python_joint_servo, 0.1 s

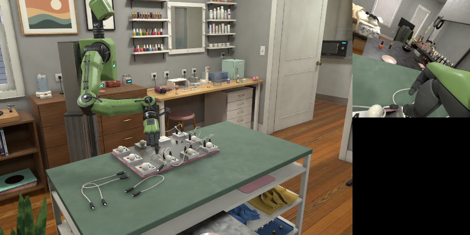R joints 2 52 91 -85 89, 433 -604 937, 10 -26 -96, 7 -96 26, 12, tips 15 28 124, 15 66 126, 7 44 75, -10 40 66. Torso joints 765. Base. Camera 563 -1697 1415, -4 96 -29, 100 3 -2
arm.servo_j([0.033, 0.908, 1.596, -1.492, 1.551])
arm.gripper.move(0.012)
arm.move_thumb(0.015, 0.028, 0.124)
arm.move_index(0.015, 0.066, 0.126)
arm.move_middle(0.007, 0.044, 0.075)
arm.move_ring(-0.010, 0.040, 0.066)
torso.move(0.765)
base.move(0.000, 0.000, 0.000)

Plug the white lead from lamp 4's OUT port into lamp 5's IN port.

arm.servo_j([0.071, 0.886, 1.552, -1.459, 1.350])
arm.move_index(0.016, 0.066, 0.126)
arm.move_middle(0.007, 0.044, 0.074)
